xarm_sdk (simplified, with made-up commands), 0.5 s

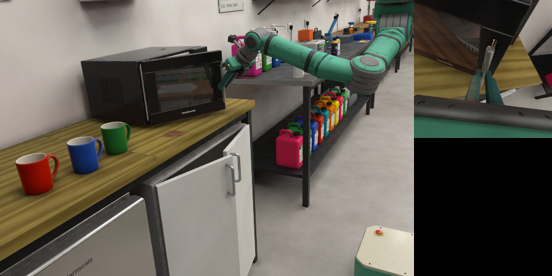R 646 372 1066, 69 -20 -69, -28 -96 0, 12. Camera -125 1673 1380, 52 -78 -33, -84 -53 -8
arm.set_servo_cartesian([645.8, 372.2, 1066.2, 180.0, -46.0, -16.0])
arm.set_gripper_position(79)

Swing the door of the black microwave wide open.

arm.set_servo_cartesian([565.3, 463.2, 1066.2, 179.7, -45.8, -17.1])
arm.set_gripper_position(0)
